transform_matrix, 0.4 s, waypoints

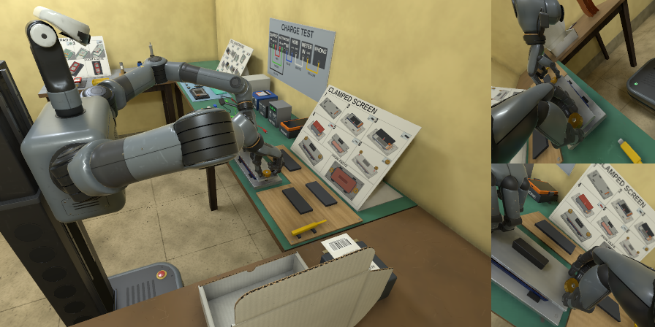R 580 -62 852, 0 -2 -100, 100 5 0, 33, tips 17 22 123, 26 72 124, 6 71 125, -13 40 67. L 576 139 854, 1 0 -100, 13 99 0, 33, tips 17 -22 124, 26 -72 124, 6 -71 124, -13 -40 66. Base. Camera 228 -766 1398, 30 78 -55, 93 -36 0
right matrix: -0.049 0.999 0.002 0.580 0.999 0.049 -0.016 -0.062 -0.016 0.001 -1.000 0.852; gripper: 0.033; thumb: 0.017 0.022 0.123; index: 0.026 0.072 0.124; middle: 0.006 0.071 0.125; ring: -0.013 0.040 0.067
left matrix: -0.992 0.128 0.009 0.576 0.128 0.992 0.001 0.139 -0.009 0.002 -1.000 0.854; gripper: 0.033; thumb: 0.017 -0.022 0.124; index: 0.026 -0.072 0.124; middle: 0.006 -0.071 0.124; ring: -0.013 -0.040 0.066
base: 0.000 0.000 0.000

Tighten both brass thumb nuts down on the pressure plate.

right matrix: -0.050 0.999 0.003 0.578 0.999 0.050 -0.013 -0.063 -0.013 0.002 -1.000 0.851; gripper: 0.023; thumb: 0.017 0.027 0.123; index: 0.026 0.068 0.124; middle: 0.006 0.063 0.125
left matrix: -0.992 0.128 0.009 0.576 0.128 0.992 0.001 0.139 -0.008 0.002 -1.000 0.854; gripper: 0.020; thumb: 0.017 -0.029 0.124; index: 0.026 -0.066 0.124; middle: 0.006 -0.063 0.124; ring: -0.013 -0.041 0.066
